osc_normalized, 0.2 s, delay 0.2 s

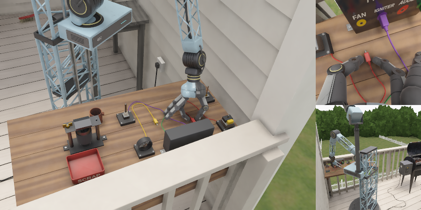R 723 -71 884, 28 -35 -89, -83 -55 -5, 25, tips 0 -26 176, 30 125 157, 0 22 177, -30 126 156. Camera 1028 -1056 1937, -32 64 -70, 86 51 7

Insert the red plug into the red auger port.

[0.007, -0.012, -0.008, 0.000, 0.000, 0.000, 0.78, 0.000, 0.020, -0.013, 0.000, -0.007, 0.006, 0.000, -0.041, -0.016, 0.000, -0.007, 0.002]
